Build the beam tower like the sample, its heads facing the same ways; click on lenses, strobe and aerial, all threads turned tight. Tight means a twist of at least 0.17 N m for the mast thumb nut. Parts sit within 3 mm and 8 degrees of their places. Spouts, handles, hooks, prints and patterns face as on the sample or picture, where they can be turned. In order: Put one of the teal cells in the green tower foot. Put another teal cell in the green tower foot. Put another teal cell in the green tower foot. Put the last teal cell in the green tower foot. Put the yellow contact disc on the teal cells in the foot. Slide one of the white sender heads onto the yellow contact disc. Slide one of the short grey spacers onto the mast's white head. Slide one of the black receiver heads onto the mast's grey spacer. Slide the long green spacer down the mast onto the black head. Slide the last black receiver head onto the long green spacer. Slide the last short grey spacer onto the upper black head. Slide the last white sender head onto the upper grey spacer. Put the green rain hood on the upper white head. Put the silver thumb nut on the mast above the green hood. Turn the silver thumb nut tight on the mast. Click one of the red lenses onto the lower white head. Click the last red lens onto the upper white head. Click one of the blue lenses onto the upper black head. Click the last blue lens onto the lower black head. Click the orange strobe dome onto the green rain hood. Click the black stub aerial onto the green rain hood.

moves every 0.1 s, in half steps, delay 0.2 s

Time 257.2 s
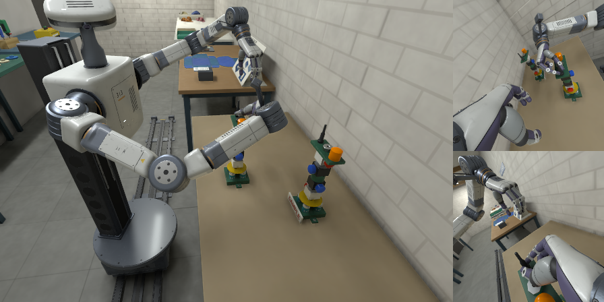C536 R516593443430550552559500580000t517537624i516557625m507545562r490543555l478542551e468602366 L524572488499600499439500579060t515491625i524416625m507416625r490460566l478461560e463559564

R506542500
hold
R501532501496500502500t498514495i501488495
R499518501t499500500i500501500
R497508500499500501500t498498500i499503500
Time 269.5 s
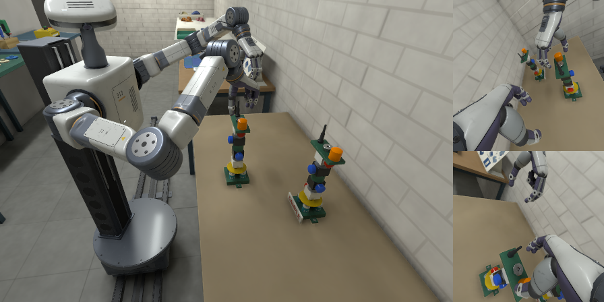C536 R516584433500600500571500570072t515505624i523590625m506593625r490540566l479539559e465575353 L525572488499600499439500579060t515491625i524416625m507416625r490460566l478461560e463559564

R500508500t500504500m500488500
R500508500t500502500i500495500m500490500
R500508500t500502500i500496500m500495500
R500508500m500497500
R500508500t500501500i500499500
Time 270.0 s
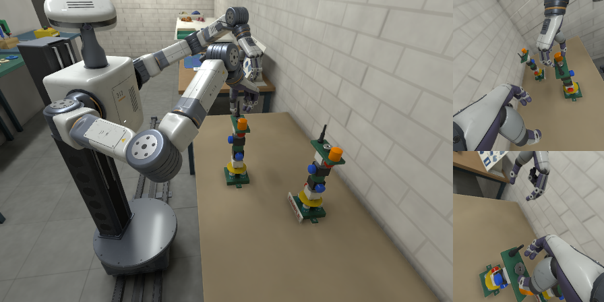C536 R516586433500600500571500570041t515519624i523574625m506574625r490540566l479539559e465577352 L525572488499600499439500579060t515491625i524416625m507416625r490460566l478461560e463559564

R501508499t501508498i500496499m500495499r500500499l500500499
R501508499t500502500i500499500m500499500r500500501l501500500
R500508500t500500501i501500500m500501500
R500508500t500497501l500500501
R500508500i500501500
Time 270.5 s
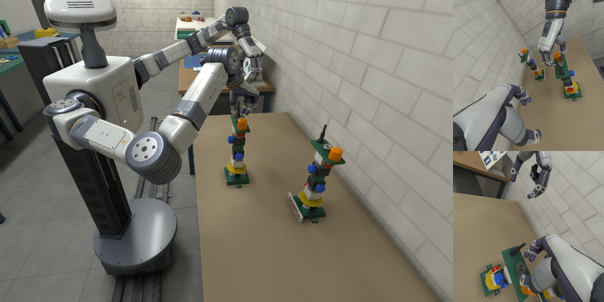C536 R517588433500600500571500570030t515525623i523570625m506569625r490540565l479539559e465578352 L525572488499600499439500579060t515491625i524416625m507416625r490460566l478461560e463559564

R500508500
R500508500
R500508500
R500508500
R500508500
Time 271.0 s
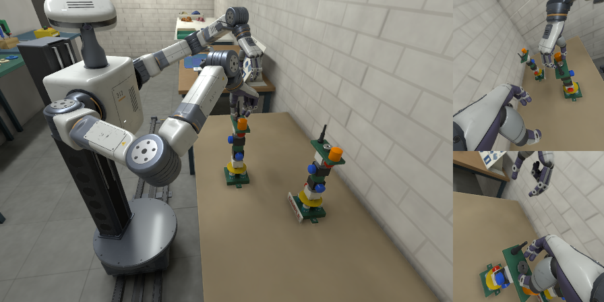C536 R517590433500600500571500570035t515522625i523571625m506572625r490540566l478539560e464579352 L525572488499600499439500579060t515491625i524416625m507416625r490460566l478461560e463559564

R500508500
R499512501
R499518501t500504500i500497500m500497500
R500518500t500506500i500496500m500496500
Rm500496500
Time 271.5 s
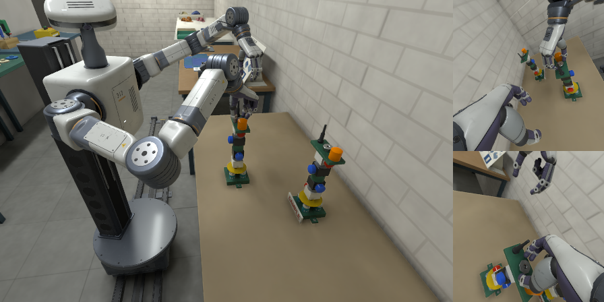C536 R516593433500600500571500570035t515522624i523571625m506572625r490540566l478539560e464580351 L525572488499600499439500579060t515491625i524416625m507416625r490460566l478461560e463559564

Rt500506499i500496500m500496500
Rt500506499i500496500m500496500
Ri500496500m500496500
Rt500505500i500496500m500496500
Rt500499500i500496500m500496500
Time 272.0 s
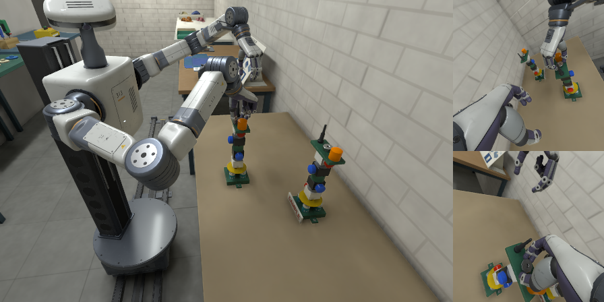C536 R516594433500600499571500570025t515526624i523566625m506566625r490540566l478539560e464581351 L524572487499600499439500579060t515491625i524416625m507416625r490460566l478461560e463559564

Rt500503500i500499500m500499500
R501508499501502501500t501512497i499496499m500496498r500500498l501500498
R501508499501508501500t502522493i499492497m500492496r500500497
R501508499500532500500t502526491i499490496m500490495l501500497
R501508501500560500500t503524492i499490496r500500497
R501508501500578500500t504524492i498489496m499488495r500500497l500500497
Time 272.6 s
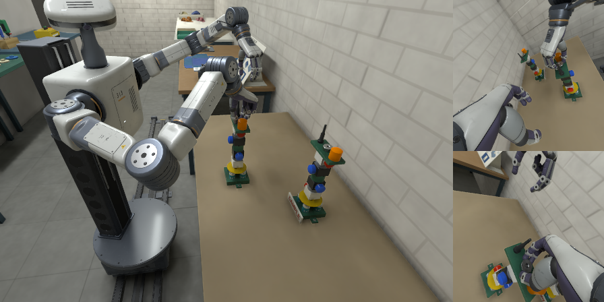C536 R516594433499600500574500567020t515528624i524563625m506563625r490540564l479539558e464581351 L524572487499600499439500579060t515491625i524416625m507416625r490460566l478461560e463559564

R503506500500582500500t507523492
R504506498499564499500t509523493i498491498m499486495r500500497l500500498
R504506496499536499500t512523493r500500497l500501498
R504506493500516500500t514524492i498494498l500501498
Rt515524492m498485494r499501497l500501498
